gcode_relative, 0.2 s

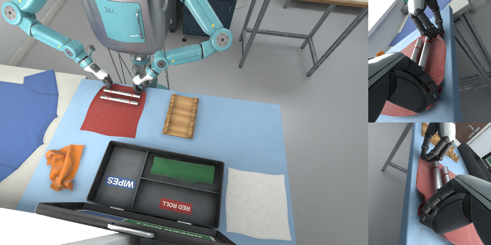R 302 -93 863, 3 6 -100, 44 90 7, 0, tips 16 43 122, 21 56 124, 4 57 124. L 305 97 863, 4 -6 -100, -50 87 -7, 0, tips 16 -43 121, 21 -55 124, 4 -55 123. Base. Camera 894 385 1683, -46 -4 -89, -14 99 3

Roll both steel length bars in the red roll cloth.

T1 G91 G1 X0.7 Y0.9 Z0.1
T1 M100 (thumb) 1.2 10.2 -6.1
T1 M100 (index) -0.8 -7.4 -3.7
T1 M100 (middle) 1.0 -4.8 -2.3
T2 G91 G1 X0.7 Y-1.1 Z0.1
T2 M100 (thumb) 1.5 -8.9 -4.4
T2 M100 (index) -0.3 6.4 -2.9
T2 M100 (middle) 0.0 3.8 -1.4
